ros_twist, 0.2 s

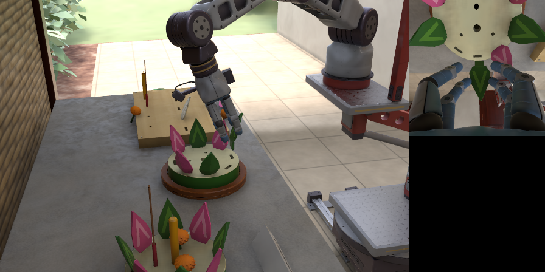R 820 450 948, -33 1 -94, 0 -100 -1, 50, tips 18 -33 147, 18 33 147, -18 32 150, -18 -19 151. Base. Camera 1040 1385 1379, -15 -89 -43, -98 18 -2

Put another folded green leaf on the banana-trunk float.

twist: {linear: {x: 0.001, y: 0.002, z: -0.036}, angular: {x: 0.00, y: 0.00, z: 0.00}}
gripper: {position: 0.050}
thumb: {thumb_x: 0.000, thumb_y: 0.000, thumb_z: 0.000}
index: {index_x: 0.000, index_y: 0.000, index_z: 0.000}
middle: {middle_x: 0.000, middle_y: 0.000, middle_z: 0.000}
ring: {ring_x: 0.000, ring_y: 0.000, ring_z: 0.000}
cmd_vel: {linear: {x: 0.000, y: 0.000}, angular: {z: 0.00}}
